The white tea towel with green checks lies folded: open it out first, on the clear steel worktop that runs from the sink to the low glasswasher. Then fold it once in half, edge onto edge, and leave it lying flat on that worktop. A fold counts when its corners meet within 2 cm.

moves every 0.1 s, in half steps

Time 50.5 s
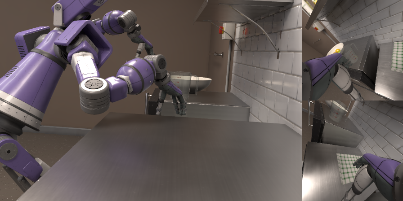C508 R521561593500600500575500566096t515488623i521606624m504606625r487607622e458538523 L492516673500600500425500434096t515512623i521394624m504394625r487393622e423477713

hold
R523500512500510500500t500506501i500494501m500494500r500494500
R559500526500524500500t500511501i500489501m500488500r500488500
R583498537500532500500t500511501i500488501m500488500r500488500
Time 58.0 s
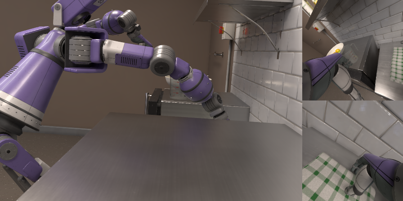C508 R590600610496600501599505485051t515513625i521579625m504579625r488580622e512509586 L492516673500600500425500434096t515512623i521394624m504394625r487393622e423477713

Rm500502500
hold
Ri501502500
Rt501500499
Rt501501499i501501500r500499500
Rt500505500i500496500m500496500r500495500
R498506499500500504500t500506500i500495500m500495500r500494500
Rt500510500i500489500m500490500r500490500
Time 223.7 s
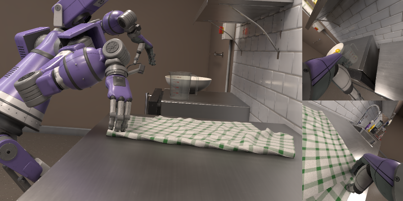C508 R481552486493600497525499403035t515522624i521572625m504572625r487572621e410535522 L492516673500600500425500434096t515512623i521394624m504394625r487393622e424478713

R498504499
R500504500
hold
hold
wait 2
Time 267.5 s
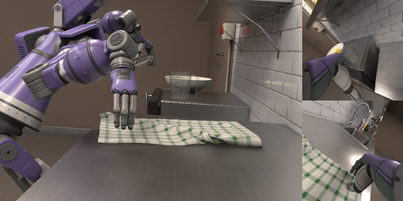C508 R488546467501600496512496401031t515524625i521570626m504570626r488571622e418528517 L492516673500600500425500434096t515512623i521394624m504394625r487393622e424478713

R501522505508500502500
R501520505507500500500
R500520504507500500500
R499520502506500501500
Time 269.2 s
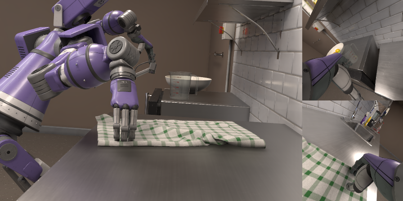C508 R489552460500600504513504401031t515524625i521570626m504570625r488571622e422528516 L492516673500600500425500434096t515512623i521394624m504394625r487393622e424478713

R499492502500494504500
R500486504499490506500
R499488509500492504500
R497496512
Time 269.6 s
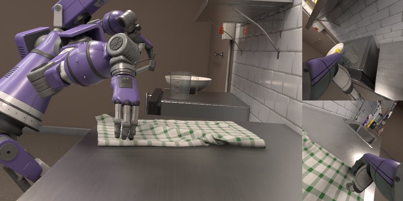C508 R489550461497600504518504402031t515524625i521570626m504570626r488571622e422526515 L492516673500600500425500434096t515512623i521394624m504394625r487393622e424478713

R498508508
R499514502
R502510492
R506504483
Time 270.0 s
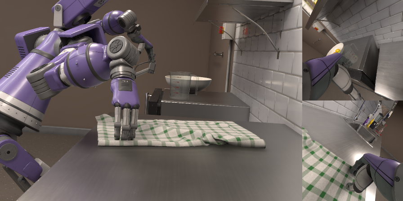C508 R489552461497600504518504402031t515524625i521570626m504570626r488571622e422527516 L492516673500600500425500434096t515512623i521394624m504394625r487393622e424478713

R506500478
R506500478
R506500478
R504500482
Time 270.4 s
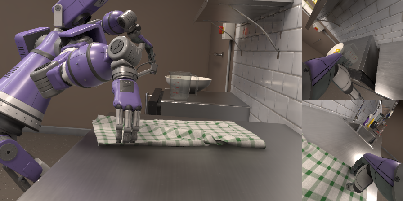C508 R490552456497600504518505402031t515524625i521570626m504570626r488571622e425526515 L492516673500600500425500434096t515512623i521394624m504394625r487393622e424478713

R503500490
R502500497
hold
hold
R504474500t500498500i500502500m500502500r500502500
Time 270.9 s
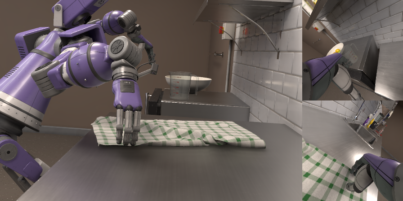C508 R490552455497600504518504402031t515524625i521570626m504570626r488571622e426525515 L492516673500600500425500434096t515512623i521394624m504394625r487393622e424478713

R512452503500498500500t500492500i500508500m500508500r500507500
R538454511500488500500t500487500i500513500m500513500r500512500
R561472519503480499500t500483500i500516500m500516500r500516500
R573482519503478499500t500482500i500517500m500517500r500516500
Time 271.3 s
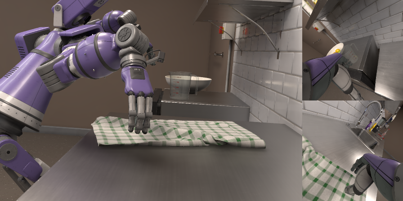C508 R498543457497600504525505403055t515512625i521582626m504582626r488583622e431521513 L492516673500600500425500434096t515512623i521394624m504394625r487393622e424478713

R575484520500478500500t500482500i500515500m500518500r500518499
R575488522500478500500t500487500i500512500
R576490525501478498500
R576496525501478498500r500502500
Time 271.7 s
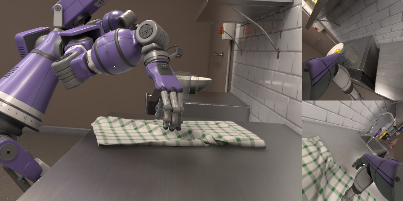C508 R514541462496600505541506409091t515494625i521599626m504600626r488600621e443518513 L492516673500600500425500434096t515512623i521394624m504394625r487393622e424478713

R573500526503478499500
R571502529501478498500
R574506533500478500500
R574508533500478500500e548484510
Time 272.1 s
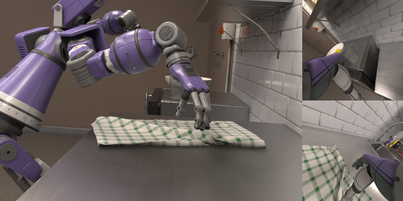C508 R531541468495600505556507417092t515493625i521600626m504600626r488601621e454516515 L492516673500600500425500434096t515512623i521394624m504394625r487393622e424478713

R572508532501480498500
R570508531503480499500
R567508529503480499500
R542504519501486498500
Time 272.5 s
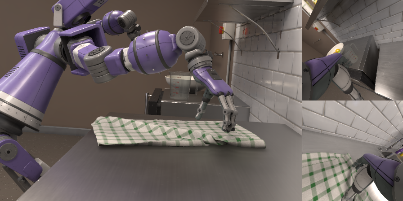C508 R546543475494600506568508427091t515493625i521600626m504600626r488601621e465512518 L492516673500600500425500434096t515512623i521394624m504394625r487393622e424478713

R515502507
hold
hold
R500502500
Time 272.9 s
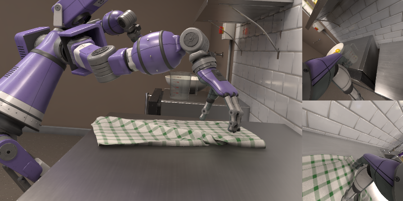C508 R548543476495600506570508429092t515493625i521600626m504600626r488600621e466512519 L492516673500600500425500434096t515512623i521394624m504394625r487393622e424478713

R500514500
R498528499
R498536499
R500536500
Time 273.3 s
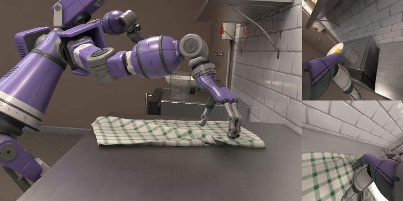C508 R548548476495600506570508429092t515493625i521600626m504600626r488600621e465514519 L492516673500600500425500434096t515512623i521394624m504394625r487393622e424478713

R500524500
hold
R500504500
hold
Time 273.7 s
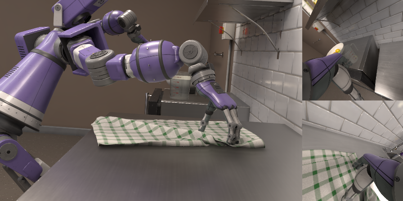C508 R548551476495600506570508429092t515493625i521600626m504600626r488600621e465515519 L492516673500600500425500434096t515512623i521394624m504394625r487393622e424478713

R500504500
hold
hold
R502504501
R511504502
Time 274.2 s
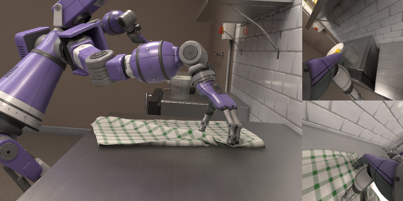C508 R548552476496600505570507429091t515493625i521600626m504600625r488600621e464515519 L492516673500600500425500434096t515512623i521394624m504394625r487393622e424478713

R521504504m501500500
R527504505501500503500
R528504503
R528504503m501501500
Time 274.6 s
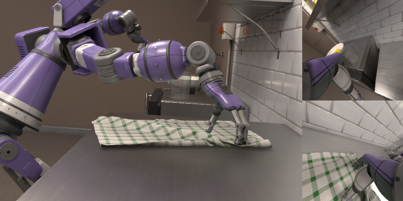C508 R553552477495600505569507428091t515493625i521600626m504599625r488600621e470513521 L492516673500600500425500434096t515512623i521394624m504394625r487393622e424478713

R528504503i500501499
R527504505
R526504504
R517504503m500502500
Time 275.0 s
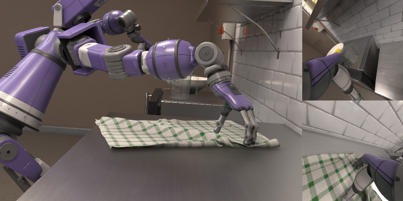C508 R558552477495600505569507428091t515493625i521600625m504599625r488600621e477510525 L492516673500600500425500434096t515512623i521394624m504394625r487393622e424478713

R506504501
hold
hold
R501478503t500502500i500495501m500496501r500496500
R499456509502496501500t500507500i500489501m500490501r500491500
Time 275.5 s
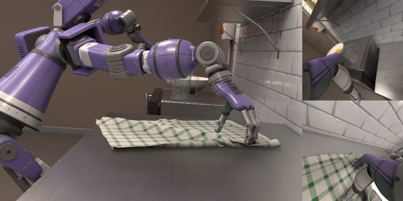C508 R559550478495600505569507428091t515494625i521599625m504600625r488600621e478510525 L492516673500600500425500434096t515512623i521394624m504394625r487393622e424478713

R499458528500478500500t500510499i500487500m500487500r500488500
R497474543499462497500t500510500i500490500m500488500r500488500
R496484549499454495500t500510500i500490500m500488500r500488500
R497490552499452495500t500512500i500488500m500488500r500488500
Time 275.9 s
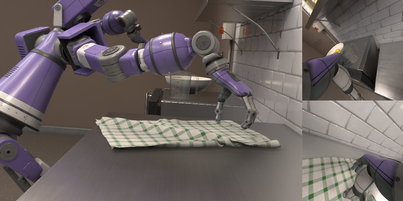C508 R559543486496600503585505447064t515506625i521585626m504584625r488585621e473512522 L492516673500600500425500434096t515512623i521394624m504394625r487393622e424478713

R499490556499452497500i500489500m500489500r500489500
R500490558499450497500t500509500i500495500m500495500r500495500
R499494556500452496500t500499500m500499500r500496500e484508492
R499496556500452496500t500508499i500493499m500497499
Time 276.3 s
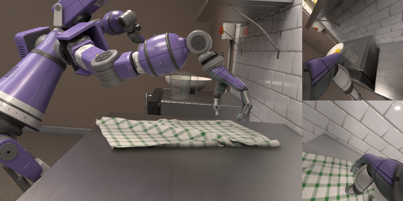C508 R559542498498600501598502481044t515516625i521575626m504574625r488575622e468516520 L492516673500600500425500434096t515512623i521394624m504394625r487393622e424478713

R501498557500452496500t500501500i500498500m500499500
R503502560502452497500t500505500m500499500
R504506563503450499500t500509498i500496499m500497499
R505508561502452501500t500502500i500501500m500500501
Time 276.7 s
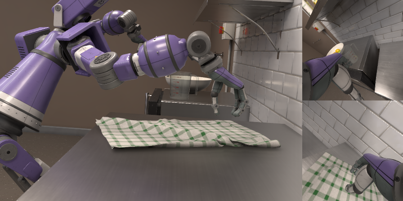C508 R559542511500600501598500518036t515521624i521572625m504573625r488573622e469517521 L492516673500600500425500434096t515512623i521394624m504394625r487393622e424478713

R506510560501452498500m500501500
R506510560501452498500
R506512560503452499500i500501500
R507510558501454498500
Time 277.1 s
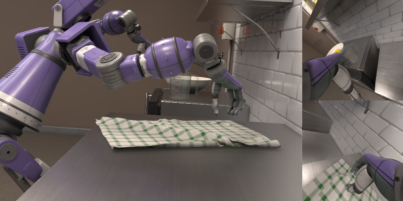C508 R560544522500600501588499548037t515521624i521573626m504573625r488573622e473517523 L492516673500600500425500434096t515512623i521394624m504394625r487393622e424478713

R503506534501474498500
hold
hold
R501500498
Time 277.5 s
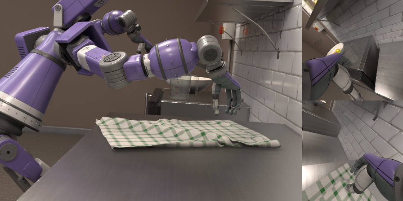C508 R561545529501600502579498562037t515521624i521573625m504573625r488573622e474516524 L492516673500600500425500434096t515512623i521394624m504394625r487393622e424478713

hold
R500502500
R498510499500498500500
R495518497
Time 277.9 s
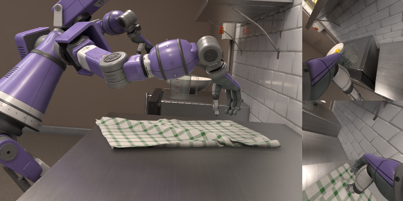C508 R561546529501600502578498562037t515521624i521573625m504573625r488573622e474517524 L492516673500600500425500434096t515512623i521394624m504394625r487393622e424478713

R495522497500498500500
R494522499500496500500
R494522499
R495520497500498500500e493500496
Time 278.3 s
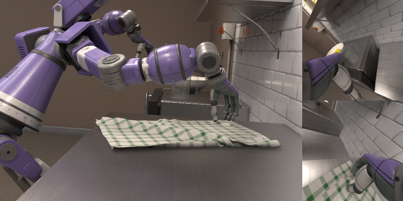C508 R560551528501600502577498564037t515521624i521573625m504573625r488573622e473519523 L492516673500600500425500434096t515512623i521394624m504394625r487393622e424478713

R497512498
R500504500
hold
Rt500503500i500497500m500498500r500497500
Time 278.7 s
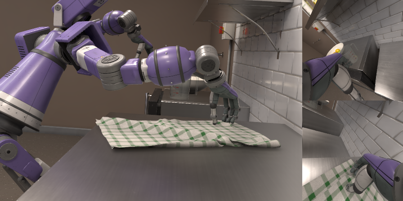C508 R559552528501600502577498564037t515521624i521573625m504573625r488573622e472518523 L492516673500600500425500434096t515512623i521394624m504394625r487393622e424478713

Rt500505500i500495500m500495500r500495500
Rt500505500i500495500r500495500
R500500500i500496500m500495500
Rt500507499i500496499m500499500
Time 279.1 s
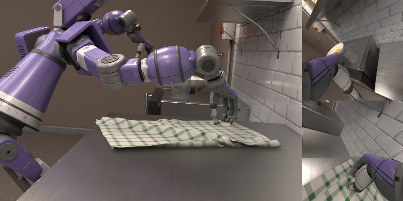C508 R559552528501600502577498564027t515526624i521568625m504568625r488568621e472518523 L492516673500600500425500434096t515512623i521394624m504394625r487393622e424478713

Rt500501500i500499500m500499500
Rt500506499i500497500m500499500r500494500
Rt500500501i500500501m500498500r500498500
Rt500503500i500495500m500495500r500495500
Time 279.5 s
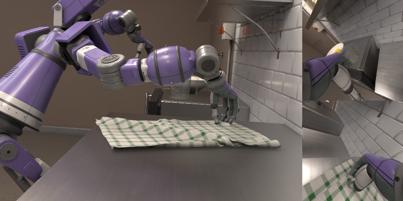C508 R559552528501600502577498564020t515530624i521565626m504566625r488565622e472518523 L492516673500600500425500434096t515512623i521394624m504394625r487393622e424478713

Rt500502500r500497500
Rt500503500m500495500
Rt500509498i500495499m500499500r500495500
Rt502519494i499490497m500496498
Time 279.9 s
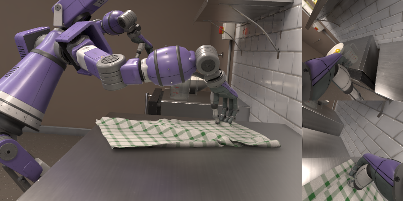C508 R559552528501600502577498564009t515536623i521559625m504562625r488560622e472518523 L492516673500600500425500434096t515512623i521394624m504394625r487393622e424478713

Rt500501500i500499500m500499500r500498500
Ri500501501m500498501r500498500
Rt499491502i500503501m500497501r500495500
Rm500496500
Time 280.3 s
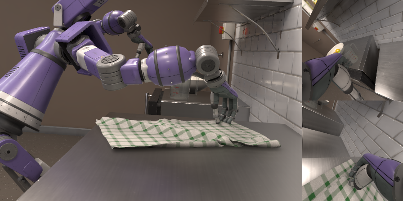C508 R559552528501600502577498564008t515536624i521558625m504559625r488557622e472518523 L492516673500600500425500434096t515512623i521394624m504394625r487393622e424478713

Rm500495500r500495500
Rm500495500r500495500
Rm500495500r500495500
Rm500495500r500495500
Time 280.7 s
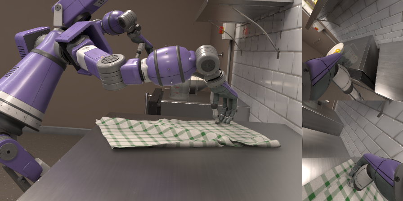C508 R559552528501600502577498564008t515533624i521559625m504552625r488549622e472518523 L492516673500600500425500434096t515512623i521394624m504394625r487393622e424478713

Rm500495500
Rm500495500
Rt501511497i500494498m500497498r500502500
Rt503524491i500486495m501495496
